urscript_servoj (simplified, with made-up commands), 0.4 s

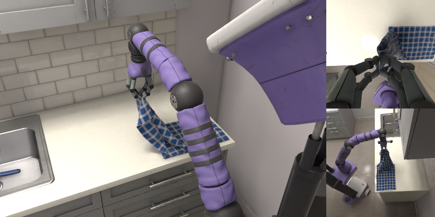R joints 52 31 -2 50 1 99 96, 386 -432 1185, 0 0 -100, -86 -50 0, 0, tips 18 -9 145, 18 6 145, -18 6 146, -18 -10 146. Torso joints 500. Camera 168 629 1860, 10 -82 -57, -99 -12 0
servoj([0.9089, 0.5365, -0.0336, 0.8795, 0.0208, 1.7278, 1.6796])
rq_move(255)
set_thumb([0.018, -0.009, 0.145])
set_index([0.018, 0.006, 0.145])
set_middle([-0.018, 0.006, 0.146])
set_ring([-0.018, -0.010, 0.146])
set_torso([0.500])

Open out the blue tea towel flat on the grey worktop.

servoj([0.7463, 0.5201, -0.0225, 1.0232, 0.0148, 1.6004, 1.8401])
set_thumb([0.018, 0.001, 0.141])
set_index([0.018, -0.010, 0.137])
set_middle([-0.018, -0.014, 0.136])
set_ring([-0.018, 0.008, 0.137])
